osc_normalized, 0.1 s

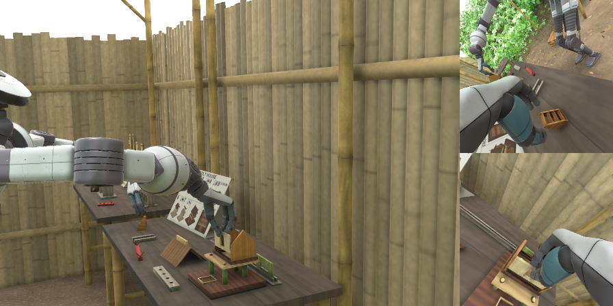R 829 -85 192, 9 -3 -100, 96 28 8, 0, tips 21 48 153, 33 69 154, 11 68 154. L 574 675 104, 34 -4 -94, 14 99 0, 56, tips 21 -20 153, 33 -96 155, 9 -96 154. Base. Camera 535 -1655 672, 20 97 -13, 98 -21 -3

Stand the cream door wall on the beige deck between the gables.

[0.000, 0.001, -0.026, 0.000, 0.000, 0.000, 1.00, 0.000, 0.000, 0.000, 0.000, 0.000, 0.000, 0.000, 0.000, 0.000, 0.000, 0.000, 0.000, 0.000, 0.000, 0.000, 0.06, 0.000, 0.000, 0.000, 0.000, 0.000, 0.000, 0.000, 0.000, 0.000, 0.000, 0.000, 0.000]
